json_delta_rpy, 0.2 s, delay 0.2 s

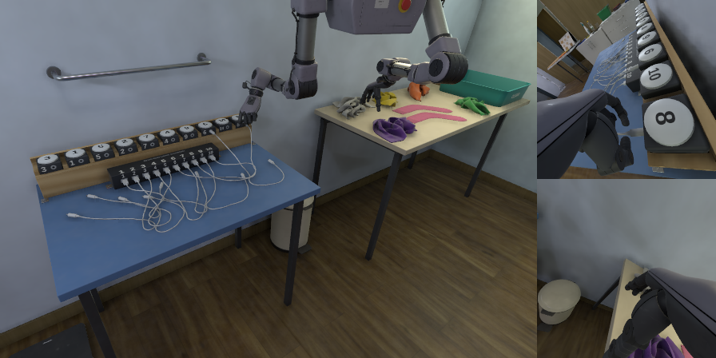R 191 -250 205, 0 0 -100, 100 0 0, 96, tips 15 -12 123, 26 105 124, 5 106 125, -16 106 122, -40 102 103. L 340 312 111, 5 -7 -100, 63 -77 9, 6, tips 12 -32 108, 22 -62 109, 5 -44 64, -12 -43 57, -28 -39 52. Base. Camera -964 768 695, 77 -34 -54, -38 -92 4

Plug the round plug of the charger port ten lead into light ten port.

{"left": {"position": {"x": -38.3, "y": 2.0, "z": 2.7}, "grip": 0.11, "middle": {"middle_x": 0.0, "middle_y": 0.2, "middle_z": 3.6}, "ring": {"ring_x": 0.1, "ring_y": 1.2, "ring_z": 2.9}, "little": {"little_x": 0.1, "little_y": 0.4, "little_z": 1.5}}, "base": {"forward": -0.3, "left": 0.0, "turn_left": 0.0}}
